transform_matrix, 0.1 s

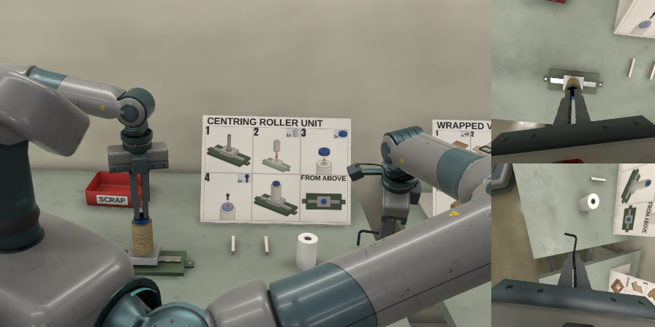R 706 -314 1000, 36 11 -93, 88 28 37, 4. L 533 211 971, 0 1 -100, 70 -71 -1, 9. Base. Camera -300 -517 1625, 79 43 -43, 49 -87 3
right matrix: -0.302 0.884 0.358 0.706 0.953 0.280 0.111 -0.314 -0.002 0.375 -0.927 1.000; gripper: 0.004
left matrix: 0.711 0.704 -0.002 0.533 0.704 -0.711 0.005 0.211 0.002 -0.005 -1.000 0.971; gripper: 0.009
base: 0.000 0.000 0.000

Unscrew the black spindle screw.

right matrix: -0.302 0.884 0.358 0.706 0.953 0.280 0.112 -0.314 -0.002 0.375 -0.927 1.000; gripper: 0.000
left matrix: 0.148 0.989 0.002 0.533 0.989 -0.148 0.006 0.211 0.007 0.001 -1.000 0.973; gripper: 0.000
